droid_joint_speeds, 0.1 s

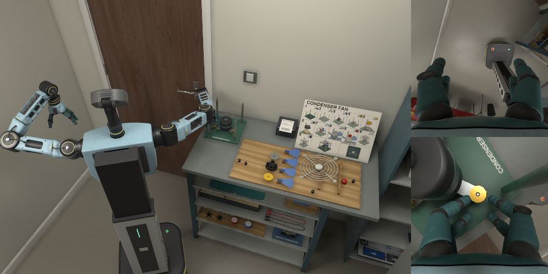R joints 76 57 -90 56 -101 99 65, 451 -520 37, -39 -18 -91, -42 91 0, 28, tips 19 -21 131, 19 22 131, -19 23 131, -19 -22 131. L joints 128 80 -94 121 -65 115 -44, 339 321 314, 0 0 -100, 0 -100 0, 112, tips 19 66 131, 19 -66 131, -19 -66 131, -19 66 131. Torso joints 733. Base. Camera -1145 -245 1457, 72 -10 -69, -18 -98 -4

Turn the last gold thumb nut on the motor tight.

[-0.02, 0.16, 0.01, 0.31, 0.02, 0.02, 0.16, 0.74, 0.001, -0.015, 0.000, 0.000, 0.000, 0.000, 0.000, 0.000, 0.000, 0.000, 0.000, 0.000, 0.01, 0.01, 0.01, 0.02, 0.01, 0.01, 0.01, 0.00, 0.000, 0.000, 0.000, 0.000, 0.000, 0.000, 0.000, 0.000, 0.000, 0.000, 0.000, 0.000, 0.000, 0.000, 0.000, 0.00]
